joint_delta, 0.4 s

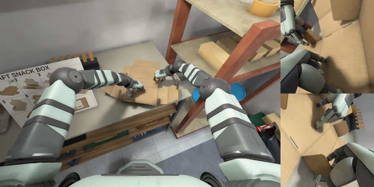R joints 87 9 23 33 -21 -40 -83, 672 -127 38, 25 -4 -97, 17 99 1, 19, tips 13 17 105, 13 62 105, 5 36 63, -9 34 56. L joints 95 5 32 64 -1 -15 -67, 592 12 10, 1 0 -100, -50 87 -1, 58, tips 12 9 104, 13 -87 104, 6 -37 63, -9 -34 55. Torso joints 748. Base. Head 0 55. Camera 125 -1 670, 57 0 -82, 0 -100 0

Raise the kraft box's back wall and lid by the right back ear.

R495498504488502493500489t500508500i500492500m500500500r500500500 L485505499494489504493485t501490502i500499499m500500500r500500499 B500500500
